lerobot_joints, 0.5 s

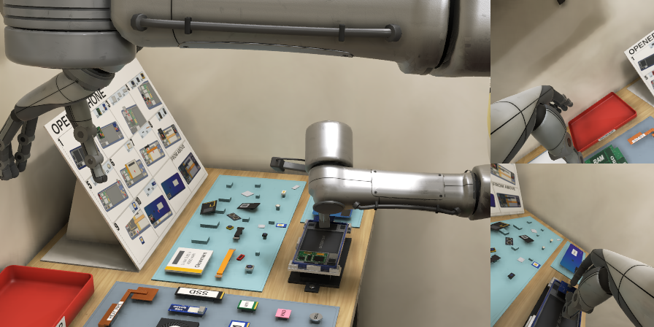R joints -12 17 -12 110 -29 -102 99, 370 -451 52, 3 -10 -99, -3 -99 10, 5, tips 17 35 122, 18 66 124, 7 47 76, -11 45 67. L joints 89 32 -83 85 -123 70 -101, 672 -26 311, 0 0 -100, -100 0 0, 104, tips 9 10 133, 25 -112 135, 6 -113 135, -11 -113 131. Torso joints 882. Base. Camera 195 876 736, 22 -89 -39, -97 -23 -2
{"right_j1.pos": -11.8, "right_j2.pos": 16.6, "right_j3.pos": -12.0, "right_j4.pos": 109.8, "right_j5.pos": -29.0, "right_j6.pos": -102.2, "right_j7.pos": 99.1, "right_grip.pos": 5, "right_thumb_x.pos": 17.1, "right_thumb_y.pos": 35.0, "right_thumb_z.pos": 122.5, "right_index_x.pos": 18.3, "right_index_y.pos": 66.2, "right_index_z.pos": 124.0, "right_middle_x.pos": 7.3, "right_middle_y.pos": 46.8, "right_middle_z.pos": 75.8, "right_ring_x.pos": -10.8, "right_ring_y.pos": 44.5, "right_ring_z.pos": 67.1, "left_j1.pos": 88.9, "left_j2.pos": 31.9, "left_j3.pos": -82.9, "left_j4.pos": 84.8, "left_j5.pos": -122.7, "left_j6.pos": 70.4, "left_j7.pos": -100.5, "left_grip.pos": 100, "left_thumb_x.pos": 8.8, "left_thumb_y.pos": 9.9, "left_thumb_z.pos": 133.1, "left_index_x.pos": 24.9, "left_index_y.pos": -112.5, "left_index_z.pos": 134.8, "left_middle_x.pos": 6.5, "left_middle_y.pos": -112.6, "left_middle_z.pos": 135.3, "left_ring_x.pos": -11.4, "left_ring_y.pos": -113.2, "left_ring_z.pos": 131.3, "t1.pos": 882.3, "forward.pos": 0.0, "left.pos": 0.0, "turn_left.pos": 0.0}

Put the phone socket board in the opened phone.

{"right_j1.pos": -12.5, "right_j2.pos": 16.2, "right_j3.pos": -12.5, "right_j4.pos": 109.4, "right_j5.pos": -29.7, "right_j6.pos": -101.8, "right_j7.pos": 99.7, "right_grip.pos": 2, "right_thumb_x.pos": 17.6, "right_thumb_y.pos": 36.7, "right_thumb_z.pos": 122.4, "right_index_x.pos": 18.3, "right_index_y.pos": 63.4, "right_index_z.pos": 122.9, "right_middle_x.pos": 7.2, "right_middle_y.pos": 46.8, "right_middle_z.pos": 76.4, "right_ring_x.pos": -10.8, "right_ring_y.pos": 44.5, "right_ring_z.pos": 67.0, "left_j1.pos": 88.9, "left_j2.pos": 31.9, "left_j3.pos": -83.0, "left_j4.pos": 84.9, "left_j5.pos": -122.8, "left_j6.pos": 70.4, "left_j7.pos": -100.5, "left_grip.pos": 100, "left_thumb_x.pos": 8.8, "left_thumb_y.pos": 9.9, "left_thumb_z.pos": 133.1, "left_index_x.pos": 24.9, "left_index_y.pos": -112.5, "left_index_z.pos": 134.8, "left_middle_x.pos": 6.5, "left_middle_y.pos": -112.6, "left_middle_z.pos": 135.3, "left_ring_x.pos": -11.4, "left_ring_y.pos": -113.2, "left_ring_z.pos": 131.3, "t1.pos": 882.3, "forward.pos": 0.1, "left.pos": 0.1, "turn_left.pos": 0.0}
